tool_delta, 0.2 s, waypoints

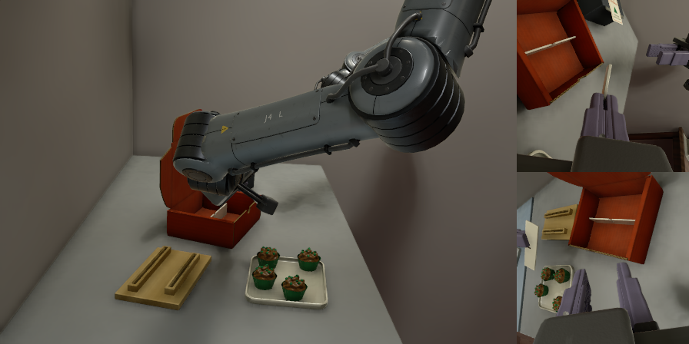R 78 311 1177, -61 59 -53, -17 56 81, 30. L -18 324 949, 16 39 91, 66 -72 20, 2. Base. Camera 475, 2 30 95, 100 -6 0

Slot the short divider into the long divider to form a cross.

R493487503511503513500 L502514515494509485498 B500500500
